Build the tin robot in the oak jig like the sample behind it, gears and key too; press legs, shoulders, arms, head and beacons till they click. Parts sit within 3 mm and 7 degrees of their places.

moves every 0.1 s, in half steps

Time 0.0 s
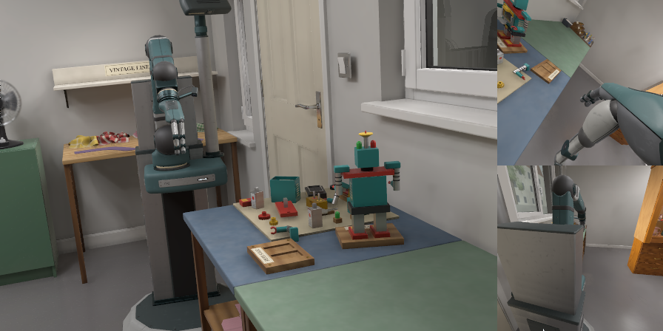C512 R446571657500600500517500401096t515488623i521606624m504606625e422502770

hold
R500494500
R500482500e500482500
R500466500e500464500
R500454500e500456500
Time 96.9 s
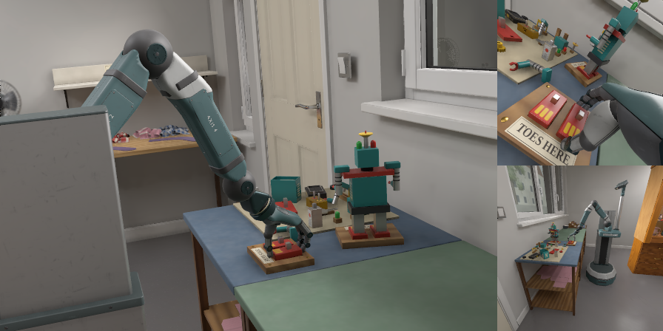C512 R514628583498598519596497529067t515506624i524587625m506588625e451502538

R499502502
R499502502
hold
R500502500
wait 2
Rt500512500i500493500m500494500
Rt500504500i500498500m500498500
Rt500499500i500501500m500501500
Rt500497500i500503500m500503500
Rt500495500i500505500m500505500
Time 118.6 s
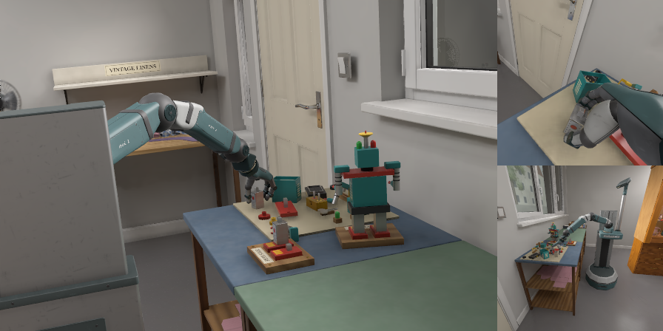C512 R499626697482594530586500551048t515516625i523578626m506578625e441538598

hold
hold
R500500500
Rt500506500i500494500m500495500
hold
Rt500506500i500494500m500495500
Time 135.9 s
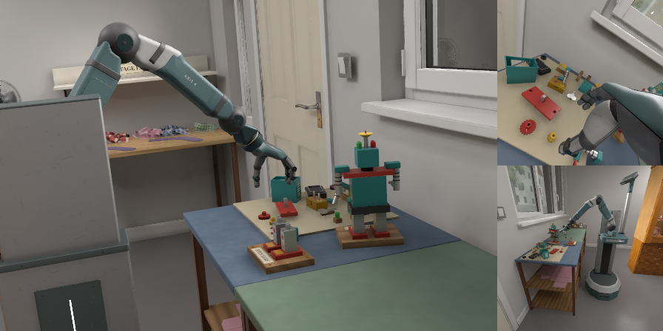C512 R510601652496598519598500522078t515501625i524593625m507593625e425495596

B573500500
B572500499
B570500499
B568500500
B566500500
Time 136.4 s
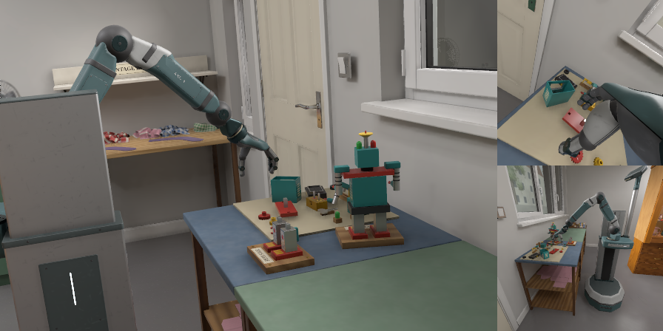C512 R499601689496598519598500521078t515501625i524593625m507593625e414495634

B563500500
B559500500
B555500500
B551500500
B546500500
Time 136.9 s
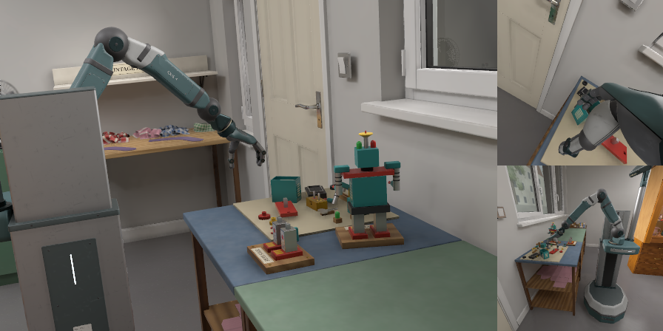C512 R491601718496598519598500521078t515501625i524593625m507593625e405495664

B541500500
B535500500
B530500500
B524500500
B518500499
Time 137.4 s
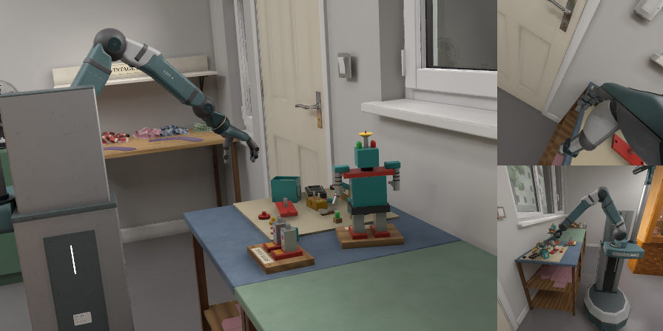C512 R486601734496598519598500521078t515501625i524593625m507593625e400495682

B512500500
B506500500
B501500493
B499500477
R501500498 B500500460
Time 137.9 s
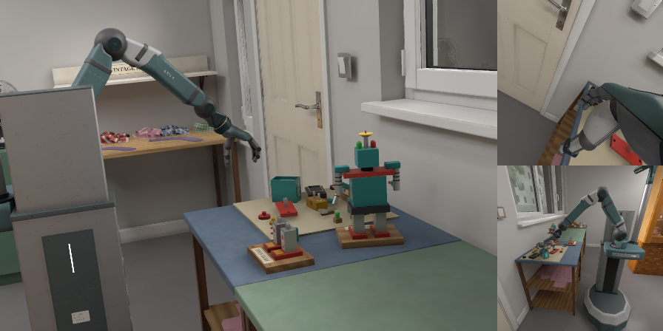C512 R489601730496598520599500517078t515501625i524593625m507593625e400495684

B500500448
R500500500 B500500445
B500500452
B500500467
R499500502 B500500486
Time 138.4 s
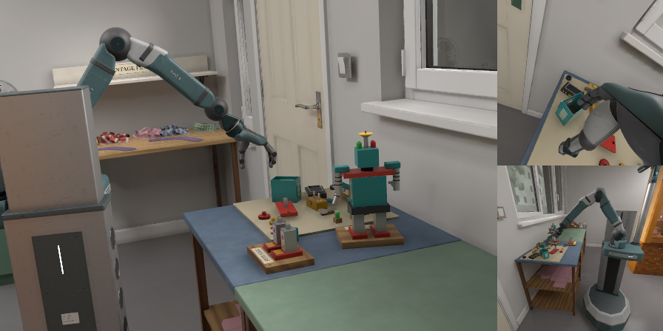C512 R501601708500598520600500500078t515501625i524593625m507593625e405495676

R499500502
hold
hold
hold
hold
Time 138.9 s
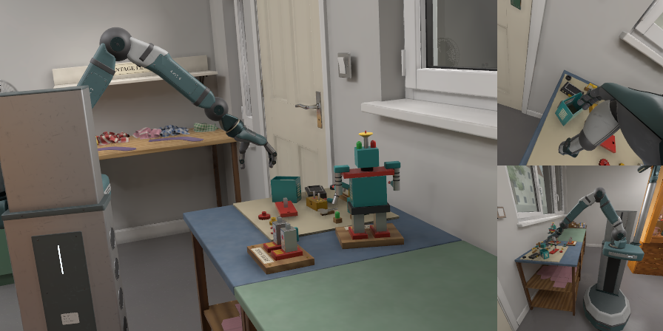C512 R501601709500598520600500501078t515501625i524593625m507593625e405495676

R527506507
R557512513
R579518518
R587518519
R592518519
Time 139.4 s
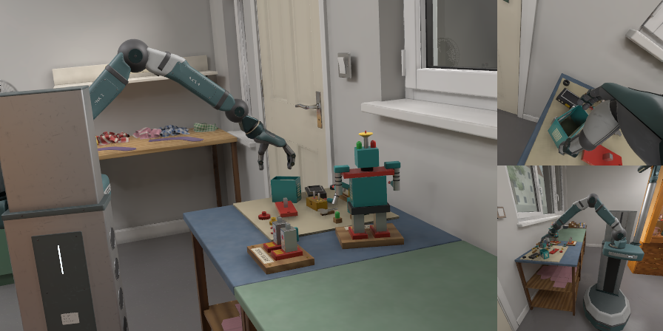C512 R519604713499598520600501501078t515501625i524593625m507593625e417504679

R594518519499500497500
R594518519
R592518519
R587524519
R577530517
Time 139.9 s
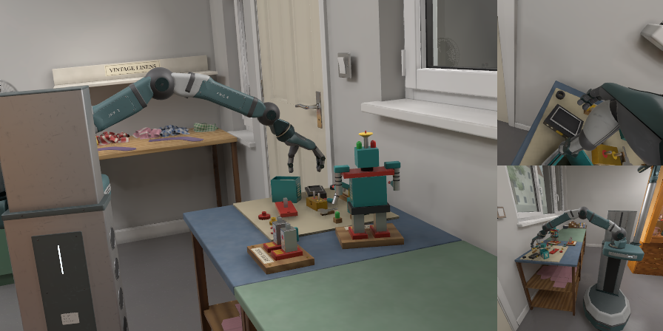C512 R543610718499598519600501501078t515501625i524593625m507593625e433527683

R554532511
R530530506
R512518503
hold
hold
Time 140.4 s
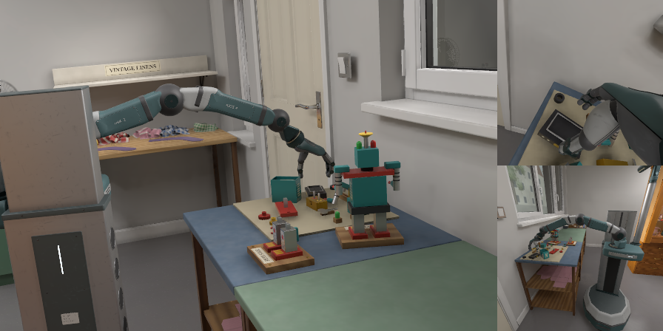C512 R549615720500598519600500501078t515501625i524593625m507593625e438540684

hold
hold
hold
R501498498
hold
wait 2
